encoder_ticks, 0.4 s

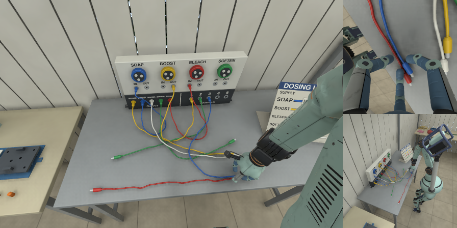R joints 25 16 143 29 19 3, 251 -98 26, 0 11 -99, 55 -83 -9, 31, tips 0 -23 147, 20 12 146, -20 12 147. Torso joints 278. Base. Head -6 49. Camera 50 202 676, 66 -7 -75, -10 -99 0
2331,2235,3671,2382,2264,2087,31,0,-23,147,20,12,146,-20,12,147,278,0,0,2048,1981,2603

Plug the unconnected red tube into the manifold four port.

2319,2253,3646,2377,2269,2103,31,0,-23,147,20,12,147,-20,12,147,278,0,0,2048,1981,2603
